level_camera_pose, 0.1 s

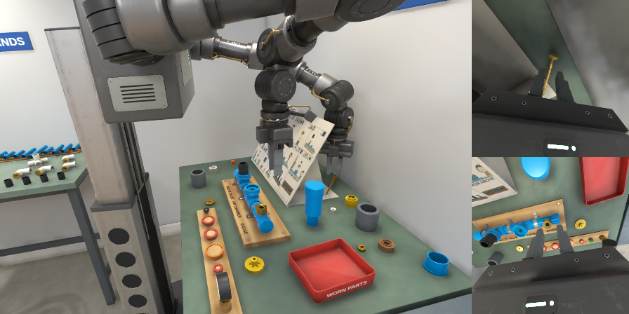R 85 289 612, 0 100 0, 21 0 -98, 26. L 335 439 866, 0 100 0, 85 0 -52, 22. Base. Camera 491, -2 38 92, 100 6 0
R521572403500600500521500402026 L584610466500600500585500448022 B500500500

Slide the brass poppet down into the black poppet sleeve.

hold
